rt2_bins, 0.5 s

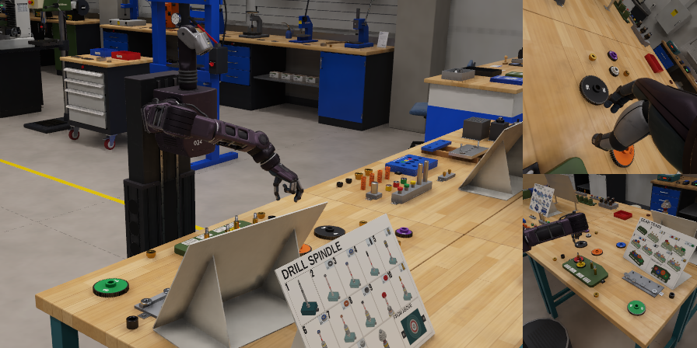R 498 -18 985, 1 0 -100, 82 58 1, 42, tips 13 12 104, 20 66 106, 5 67 106, -9 34 55, -18 33 50. Base. Camera 1722 -1627 1671, -61 74 -29, 77 64 2

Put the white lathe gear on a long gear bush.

0 132 128 126 128 128 128 122 128 128 128 128 128 128 128 128 128 128 128 128 128 128 128 220 128 128
